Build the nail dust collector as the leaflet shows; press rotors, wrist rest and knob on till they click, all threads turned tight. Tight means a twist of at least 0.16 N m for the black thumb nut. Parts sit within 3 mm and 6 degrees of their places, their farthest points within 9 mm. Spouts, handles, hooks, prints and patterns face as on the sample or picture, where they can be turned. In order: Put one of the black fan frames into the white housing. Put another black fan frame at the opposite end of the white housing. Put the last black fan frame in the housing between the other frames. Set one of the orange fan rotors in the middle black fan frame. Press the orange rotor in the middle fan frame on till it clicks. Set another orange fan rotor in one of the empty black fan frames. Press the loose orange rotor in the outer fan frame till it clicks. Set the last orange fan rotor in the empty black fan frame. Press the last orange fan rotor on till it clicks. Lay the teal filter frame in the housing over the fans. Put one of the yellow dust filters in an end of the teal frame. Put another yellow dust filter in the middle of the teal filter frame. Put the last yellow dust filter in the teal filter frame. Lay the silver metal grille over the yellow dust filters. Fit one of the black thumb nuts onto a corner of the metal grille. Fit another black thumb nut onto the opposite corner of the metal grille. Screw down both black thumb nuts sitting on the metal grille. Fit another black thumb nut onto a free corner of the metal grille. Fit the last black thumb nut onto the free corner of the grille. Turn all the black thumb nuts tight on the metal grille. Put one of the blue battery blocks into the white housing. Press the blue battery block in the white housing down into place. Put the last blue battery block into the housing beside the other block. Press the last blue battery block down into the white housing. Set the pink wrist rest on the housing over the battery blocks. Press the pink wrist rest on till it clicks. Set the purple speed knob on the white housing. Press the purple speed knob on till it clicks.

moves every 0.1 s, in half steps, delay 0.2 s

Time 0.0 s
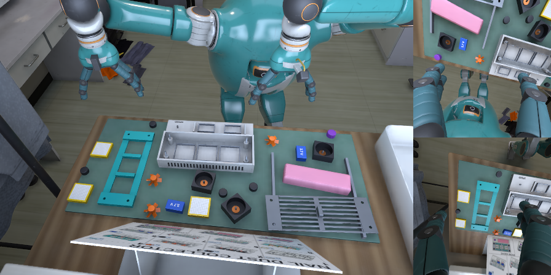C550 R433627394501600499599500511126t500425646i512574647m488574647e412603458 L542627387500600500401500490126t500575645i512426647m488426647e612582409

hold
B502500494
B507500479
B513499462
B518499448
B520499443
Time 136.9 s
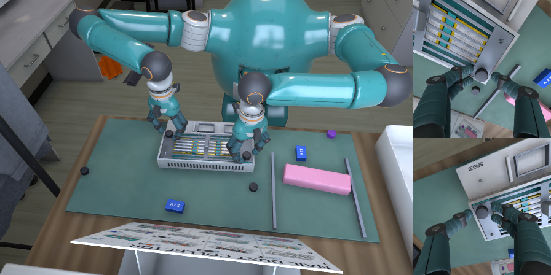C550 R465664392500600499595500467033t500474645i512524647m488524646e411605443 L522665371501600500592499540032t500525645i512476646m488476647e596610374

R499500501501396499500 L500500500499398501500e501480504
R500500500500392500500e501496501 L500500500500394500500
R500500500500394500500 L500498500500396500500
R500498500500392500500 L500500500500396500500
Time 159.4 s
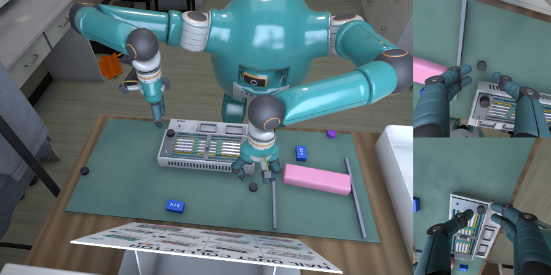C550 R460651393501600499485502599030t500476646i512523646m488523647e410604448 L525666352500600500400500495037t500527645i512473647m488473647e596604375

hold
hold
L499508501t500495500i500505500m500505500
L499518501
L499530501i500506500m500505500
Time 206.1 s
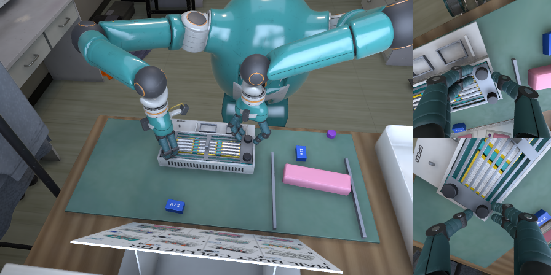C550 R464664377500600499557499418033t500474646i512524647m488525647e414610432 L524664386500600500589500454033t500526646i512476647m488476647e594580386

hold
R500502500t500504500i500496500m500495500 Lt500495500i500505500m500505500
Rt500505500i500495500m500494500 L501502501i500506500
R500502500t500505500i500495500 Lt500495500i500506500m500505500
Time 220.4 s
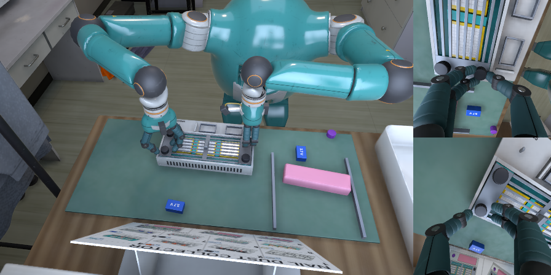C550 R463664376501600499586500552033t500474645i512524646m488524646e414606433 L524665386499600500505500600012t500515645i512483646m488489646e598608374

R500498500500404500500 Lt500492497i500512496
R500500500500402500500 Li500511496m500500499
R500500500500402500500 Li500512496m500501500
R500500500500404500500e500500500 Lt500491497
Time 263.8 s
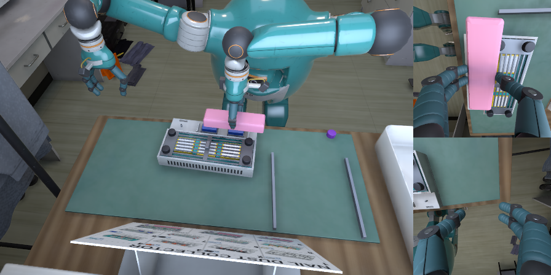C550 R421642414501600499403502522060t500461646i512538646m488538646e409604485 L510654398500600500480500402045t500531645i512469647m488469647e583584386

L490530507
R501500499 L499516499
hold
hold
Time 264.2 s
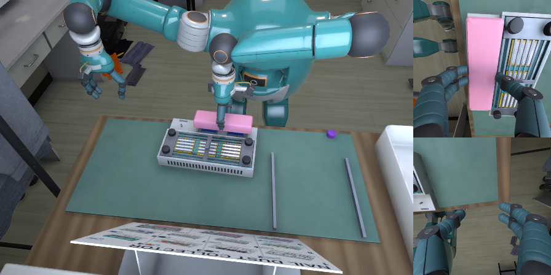C550 R421644414501600499402501522060t500461646i512538646m488538646e409604485 L506660401500600500480500402045t500531645i512469647m488469647e578586386

L501504499500498500500
L501510499
L501514499
L500516500
L500518500
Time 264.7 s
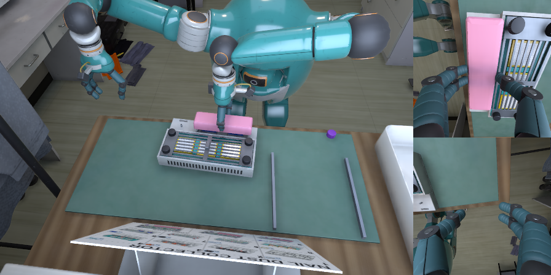C550 R421644414501600499402501522060t500461646i512538646m488538646e409604485 L507661400500600500481500402045t500531645i512469647m488469647e578587385

L500520500
L500518500
L500514500
L500508500
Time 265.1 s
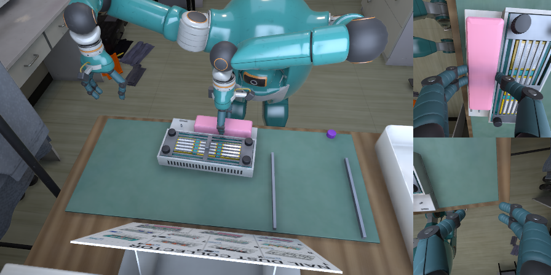C550 R421644414501600499402501522060t500461646i512538646m488538646e409604485 L507665400500600500481500402045t500531645i512469647m488469647e577589385

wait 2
L501504499t500484496i500514497m500514497
L501506499t500501500i500501500m500501500
Lt500502500i500499500m500499500
Lt500503500i500498500m500498500
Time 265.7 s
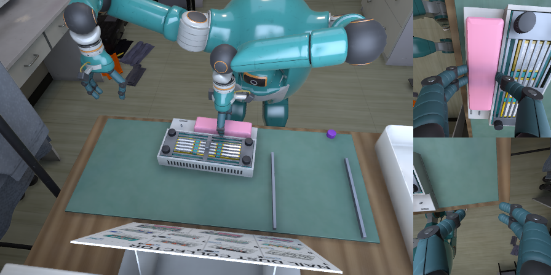C550 R421644414501600499402501522060t500461646i512538646m488538646e409604485 L507666400500600500481499402047t500532645i512468647m488468647e577589384

Lt500504500i500497500m500497500
L500504497i500497500m500497500
L500502497t500505501
L500498497t500506501
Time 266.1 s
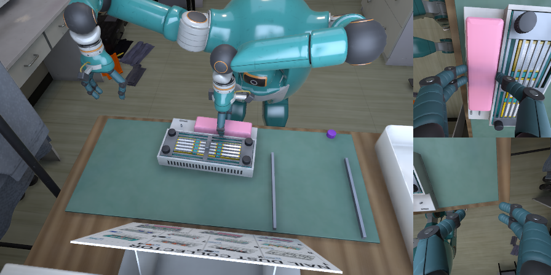C550 R421644414501600499402501522060t500461646i512538646m488538646e409604485 L507666400500600500481499402050t500532644i512465647m488465647e577589384

L499490499
L499482499t500507501
L500478500
L500480503t500501500
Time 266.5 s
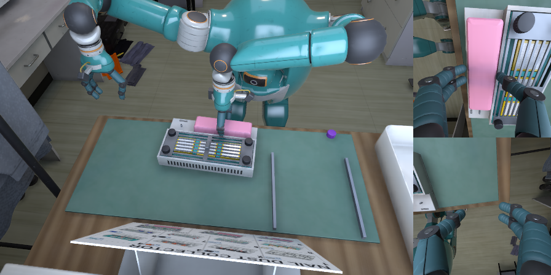C550 R421644414501600499402501522060t500461646i512538646m488538646e409604485 L506664400500600500481500402056t500537645i512464647m488464647e577589385

L499488501t500499500
hold
hold
hold
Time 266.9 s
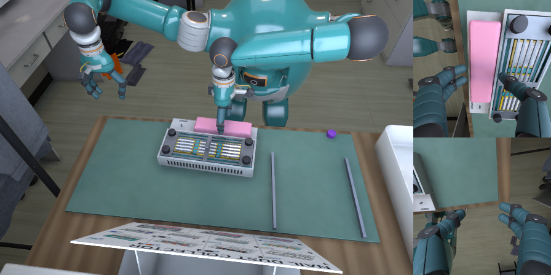C550 R421644414501600499402501522060t500461646i512538646m488538646e409604485 L506662401500600500481500402057t500538645i512464647m488464647e578587385

Lt500492500i500508500m500508500
Lt500488500i500512500m500512500
Lt500488500i500512500m500512500
Lt500488500i500512500m500512500
Lt500497499i500503499m500503499
Lt500487496i500511497m500511497
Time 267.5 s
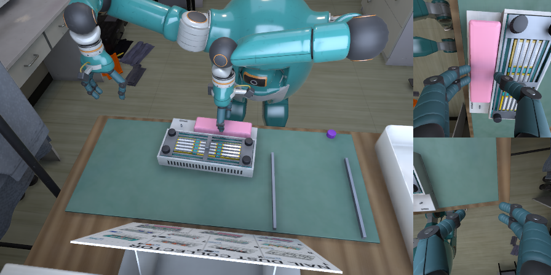C550 R421644414501600499402501522060t500461646i512538646m488538646e409604485 L506662401500600500481500402035t500526645i512475647m488475647e578587385

Lt500498500i500502500m500502500
Lt500488497i500510498m500510498
Lt500502502i500499501m500499501
Lt500494499i500506499m500505499
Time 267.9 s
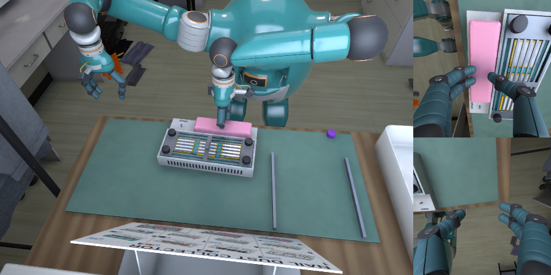C550 R421644414501600499402501522060t500461646i512538646m488538646e409604485 L506662401500600500481500402018t500518644i512482646m488482646e578587385

Lt500505502i500497501m500497501
Li500497501m500497501
L500504500
L500510500
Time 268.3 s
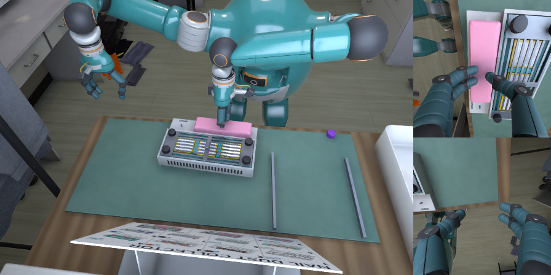C550 R421644414501600499402501522060t500461646i512538646m488538646e409604485 L506662401500600500481500402014t500516644i512485646m488484645e578587385

L500516500
L499520499
L499526499t500501501
L500532500
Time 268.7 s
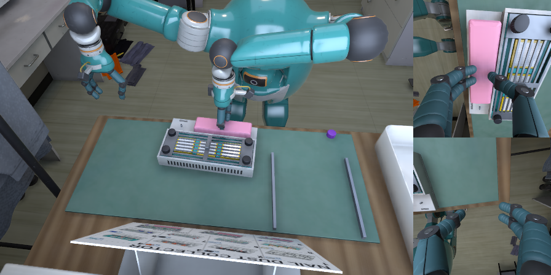C550 R421644414501600499402501522060t500461646i512538646m488538646e409604485 L506663401500600500481499402020t500519645i512482646m488482646e578588385

L500536500t500495499i500503500m500503500
L499538499t500489496i500508498m500508498
L499540499t500484494i500512497m500512497
Lt500483493i500513496m500513496
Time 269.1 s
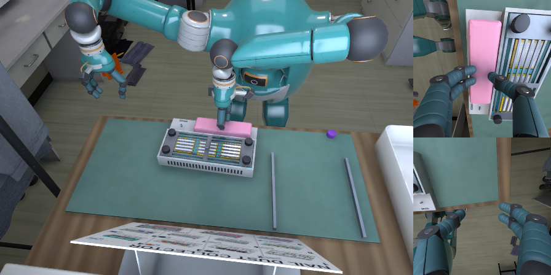C550 R421644414501600499402501522060t500461646i512538646m488538646e409604485 L506663401499600499481499402019t500519645i512482645m488482645e578588385

Lt500489496i500510498
Lt500499500i500504501m500504501
Lt500518508i500488507m500488507
R499502496 L501518486t500530508i500478507m500478507
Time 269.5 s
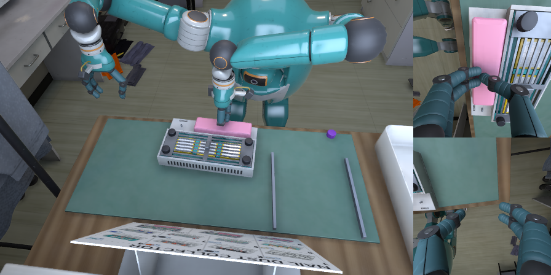C550 R421644414501600499402501522060t500461646i512538646m488538646e409604485 L506664402500600500480500402000t500502638i512492640m488492640e577589385

L501500489t500537507i500471507m500471507
L502492496t500536504i500471505m500471505
L501490501t500522502i500476503m500476503
L501488501t500498500i500494500m500494500
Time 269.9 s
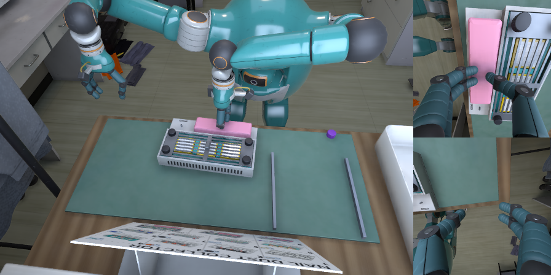C550 R421644414501600499402501522060t500461646i512538646m488538646e409604485 L506663400500600500481500402037t500530646i512475646m488475646e578588385

L500488500t500489500i500507499m500507499
Lt500488500i500511499m500511499
Li500509499m500509499
hold
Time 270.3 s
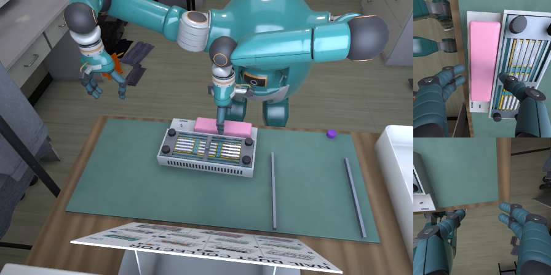C550 R421644414501600499402501522060t500461646i512538646m488538646e409604485 L506661401500600500481500402052t500534646i512465647m488465648e578587385

L500500500t500499499
hold
B497498500
B488492500
B479487500
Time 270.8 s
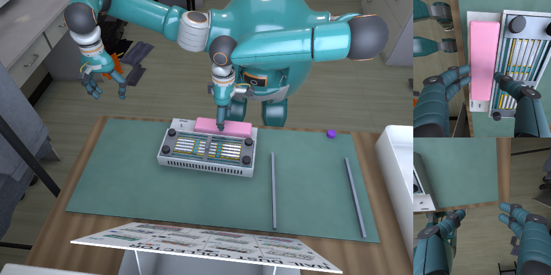C550 R421644414501600499402501522060t500461646i512538646m488538646e409604486 L506661401500600500481500402041t500529645i512471647m488471647e578587386

B478486500
B486492500
hold
hold
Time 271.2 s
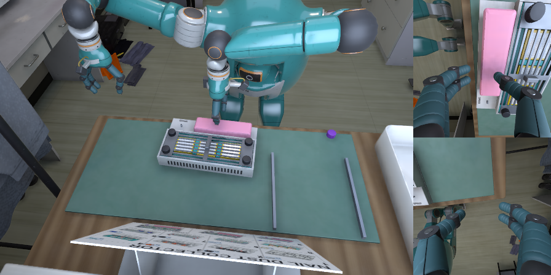C550 R417644423501600498402501522060t500461646i512538646m488538646e405604494 L502660410500600499481499402041t500530645i512471647m488471647e574587394

hold
hold
hold
hold
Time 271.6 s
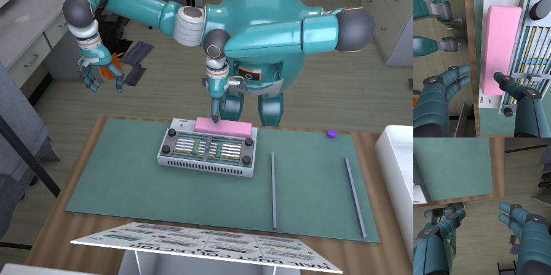C550 R417644422501600499402501522060t500461646i512538646m488538646e405604494 L502661409500600500481500402041t500530645i512471647m488471647e574587394

hold
hold
L511490501500502500500t500499500i500501500m500501500
L527482497500506500500t500497499i500503499m500503499
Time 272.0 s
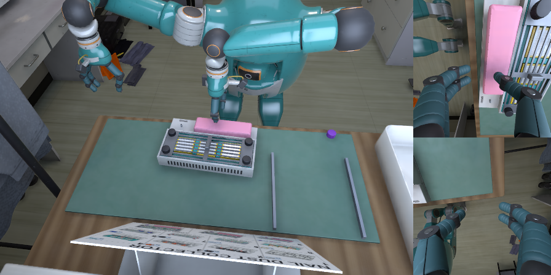C550 R417644422501600499402501522060t500461646i512538646m488538646e405604494 L502661409500600500481500402041t500530645i512471647m488471647e574587394

L556484493500516500500t500500501i500501500m500501500
L583490490500528500500t500500501
L597496487500540500500
L602498488501546499500
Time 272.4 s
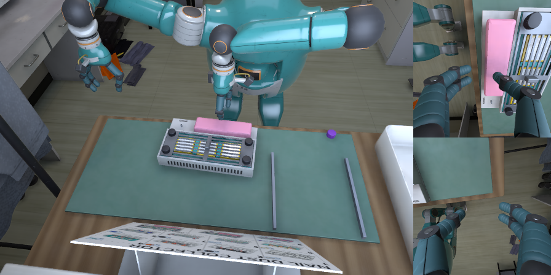C550 R417644422501600499402501522060t500461646i512538646m488538646e405604494 L511658408500600500472499404039t500529645i512473646m488473646e586586392

L604500486501548499500
L604500486500550500500e609516503
L605500488499550499500e610514513
L605500488500550497500e609516522
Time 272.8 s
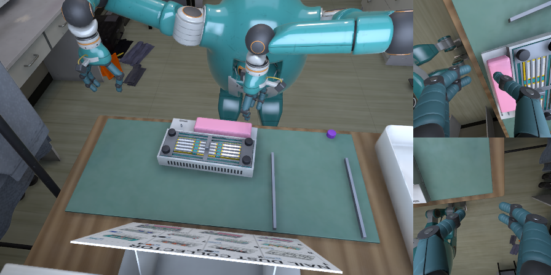C550 R417644422501600499402501522060t500461646i512538646m488538646e405604494 L534657405499600500441499420039t500529646i512472647m488472647e610589391

L602500488501548499500
L604500486501550499500
L604500486501550499500
L604502486500550500500
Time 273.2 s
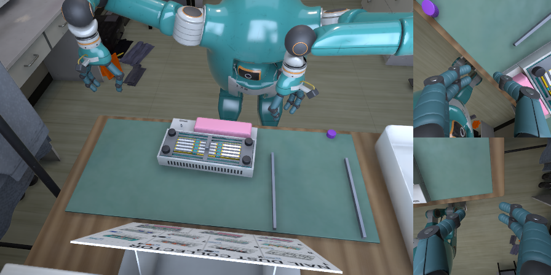C550 R417644422501600499402501522060t500461646i512538646m488538646e405604494 L557657403499600500415499447039t500529646i512472647m488472647e635594398

L604506486499548499500e596524572
L600512487500546497500e584518577
L583526490501534499500
L560540491500520500500
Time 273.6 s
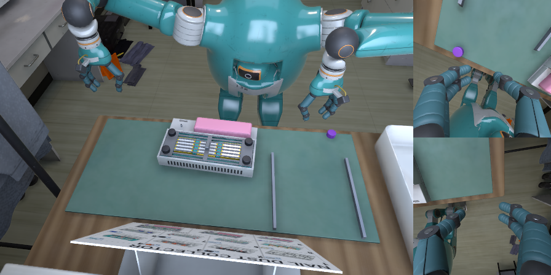C550 R417644422501600499402501522060t500461646i512538646m488538646e405604494 L580658400500600500402499481039t500529646i512472647m488472647e656600413

L533540494499510499500
L510532499
L500518500
hold
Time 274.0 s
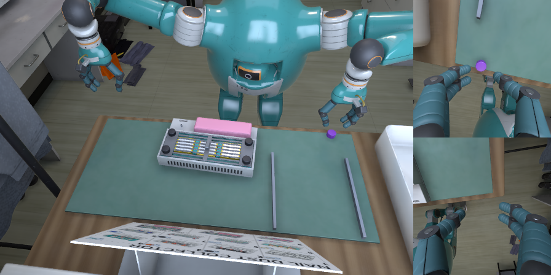C550 R417644422501600499402501522060t500461646i512538646m488538646e405604494 L591666398500600500400500495039t500529646i512472647m488472647e662604420

hold
hold
L500508500t500494500i500505500m500505500
L500518500
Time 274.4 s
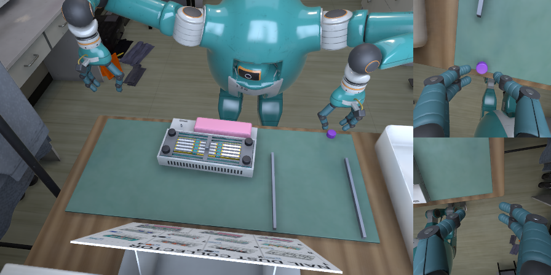C550 R417644422501600499402501522060t500461646i512538646m488538646e405604494 L591667398500600500400500495039t500529646i512472647m488472647e662604420

L499528501t500494500i500505500m500505500
L499532501t500494500i500505500m500505500
L500528500t500494500i500505500m500505500
L499518499t500494500i500505500m500505500
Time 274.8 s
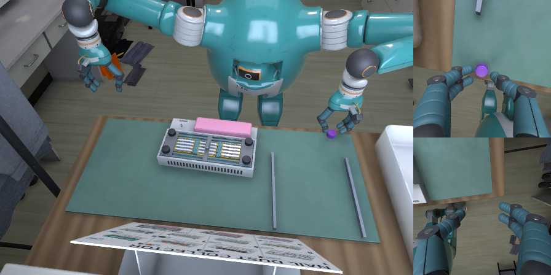C550 R417644422501600499402501522060t500461646i512538646m488538646e405604494 L591673398500600500400500495027t500522646i512478647m488478647e662605419

L500508500t500494500i500505500m500505500
Lt500499500i500501500m500502500
L500502500t500492497i500505498m500505498
Lt500485493i500510496m500510496
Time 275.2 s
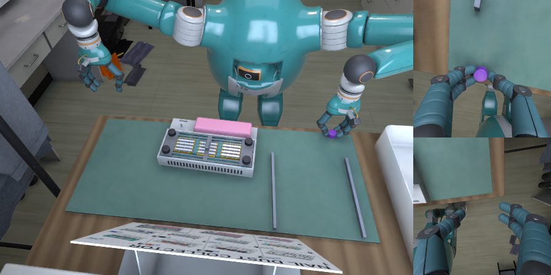C550 R417644422501600499402501522060t500461646i512538646m488538646e405604494 L591675398500600500400500495019t500517646i512481647m488482647e662606418

Lt500480490i500515494m500515494
Lt500481491
hold
hold
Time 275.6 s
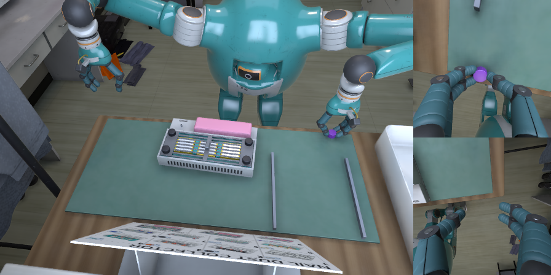C550 R417644422501600499402501522060t500461646i512538646m488538646e405604494 L591675398500600500400500495016t500515645i512482646m488483646e662606418

L500484500
L499462501
L487438501
L469428501e478470482
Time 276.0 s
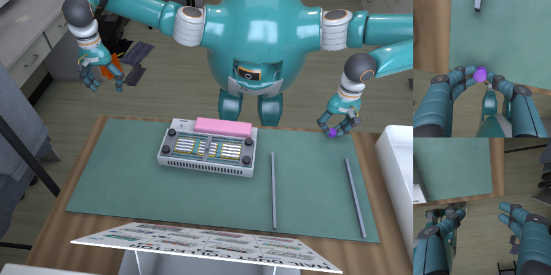C550 R417644422501600499402501522060t500461646i512538646m488538646e405604494 L591671398500600500400500495016t500515645i512482646m488483646e662605419

L436444504501502501500
L408466506
L396486508500502500500
L393494508e399480425
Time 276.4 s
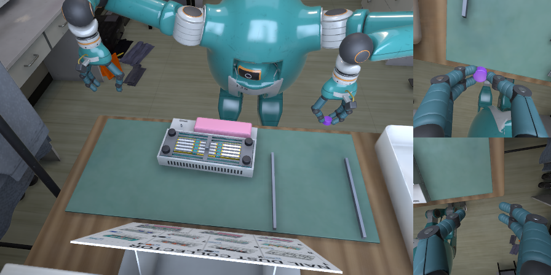C550 R417644422501600499402501522060t500461646i512538646m488538646e405604494 L578659399500600500400500496016t500515645i512482646m488483646e652600409

L391498508500502500500e391478434
L393498508
L393498508499502501500
L393496508
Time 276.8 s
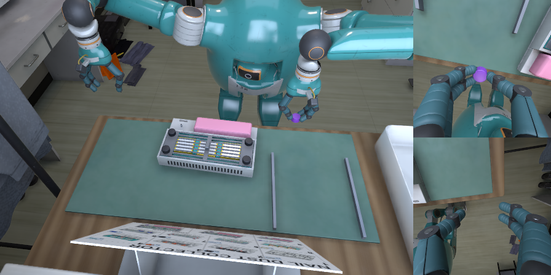C550 R417644422501600499402501522060t500461646i512538646m488538646e405604494 L554658401500600500400500497016t500515645i512482646m488483646e628596394

L393496508501502501500e389492477
L393498508501504501500e390492487
L393498508e391496494
L393498508499502501500e394496502
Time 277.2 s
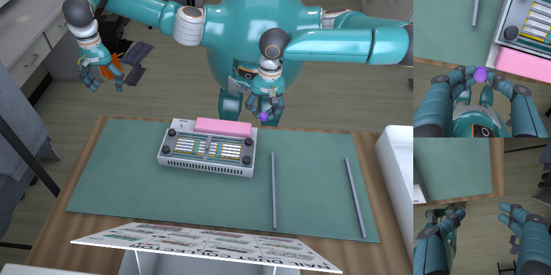C550 R417644422501600499402501522060t500461646i512538646m488538646e405604494 L530658403500600500400500499016t500515645i512482646m488483646e603594388

L393498508
L393498508499502501500
L393496508
L393498508500502503500
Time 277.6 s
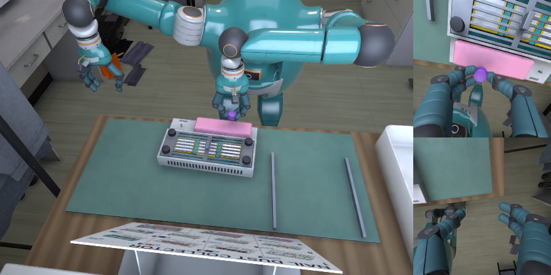C550 R417644422501600499402501522060t500461646i512538646m488538646e405604494 L506657404500600500400500501016t500515645i512482646m488483646e579594389

L393500508500502503500
L396504508499502501500
L409518507499502501500
L430532504
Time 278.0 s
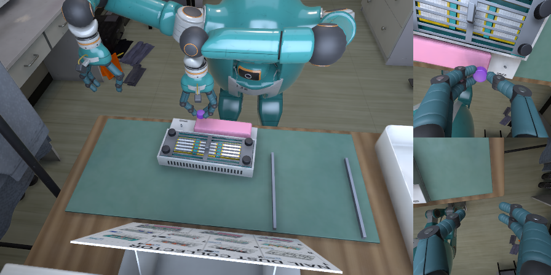C550 R417644422501600499402501522060t500461646i512538646m488538646e405604494 L483657406500600500400500502016t500515645i512482646m488483646e557598397

L460536501
L486532499
L497518500
hold
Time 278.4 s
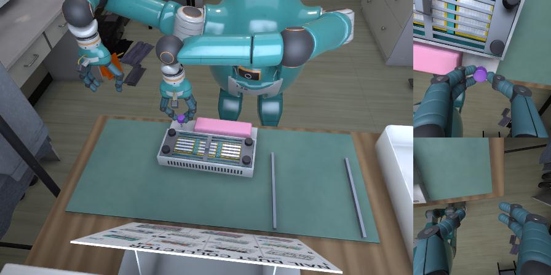C550 R417644422501600499402501522060t500461646i512538646m488538646e405604494 L473664407500600500400500502016t500515645i512482646m488483646e548603402

hold
hold
L499504499
L499510499
L499512499
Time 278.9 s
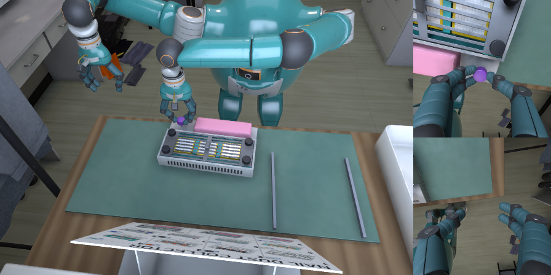C550 R417644422501600499402501522060t500461646i512538646m488538646e405604494 L473665407499600500400499502016t500515645i512482646m488483646e547604401

L500514500
L500514500
L500512500
L500506500
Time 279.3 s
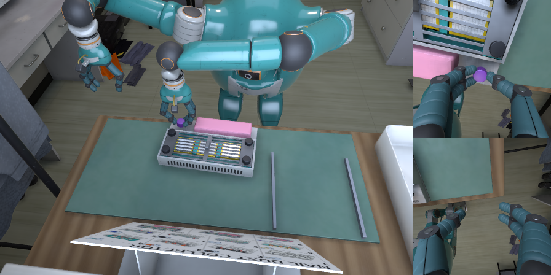C550 R417644422501600499402501522060t500461646i512538646m488538646e405604494 L472668407499600500400499502016t500515645i512482646m488483646e547605401

hold
hold
L500504500t500491497i500507498m500508498
Lt500499500i500501500m500501500
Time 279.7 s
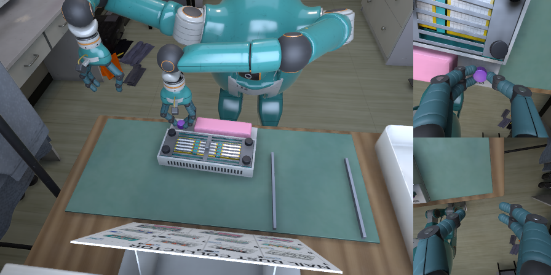C550 R417644422501600499402501522060t500461646i512538646m488538646e405604494 L472669407499600500400499502015t500515645i512482646m488483646e547605401

Lt500501500i500499500m500498500
Lt500502500i500497500m500497500
Lt500503500i500496500m500496500
L500502500t500506500i500495500m500495500
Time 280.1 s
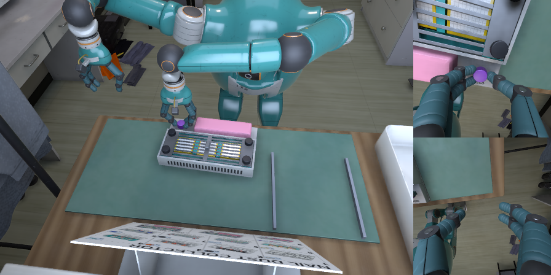C550 R417644422501600499402501522060t500461646i512538646m488538646e405604494 L473669407499600500400499502019t500517646i512481646m488481646e547606401

L500498500t500506500
L500494500i500499500m500499500
L503488500
L503484500
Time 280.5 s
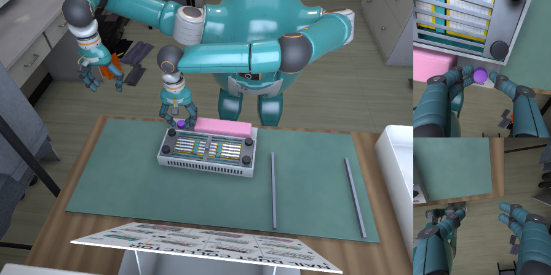C550 R417644422501600499402501522060t500461646i512538646m488538646e405604494 L473669407499600500400499502029t500523646i512476646m488477646e547605401

L503482500
L503484500
L501490499
hold
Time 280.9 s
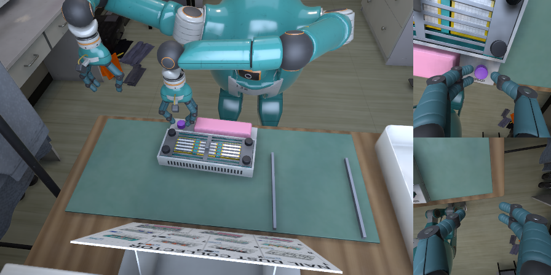C550 R417644422501600499402501522060t500461646i512538646m488538646e405604494 L473666407499600500400499502030t500524646i512477646m488477646e548603401

L500500500
hold
Lt500496500i500503500m500504500
Lt500495500i500504500
Lt500495500m500505500
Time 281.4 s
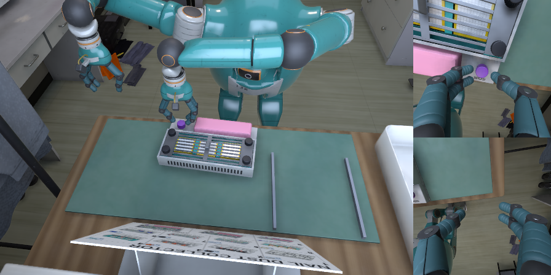C550 R417644422501600499402501522060t500461646i512538646m488538646e405604494 L473665407499600500400499502029t500523646i512477646m488478646e548603401

Lt500495500i500504500m500505500
Lt500495500i500504500m500505500
Lt500495500i500504500m500505500
Lt500495500i500504500m500505500
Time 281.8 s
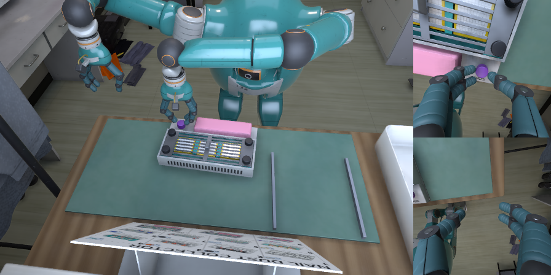C550 R417644422501600499402501522060t500461646i512538646m488538646e405604494 L473665407499600500400499502017t500517645i512482646m488484646e548603401

Lt500495500i500504500m500505500
Lt500495500i500504500m500505500
Lt500495500i500504500m500505500
Lt500495500i500504500m500505500
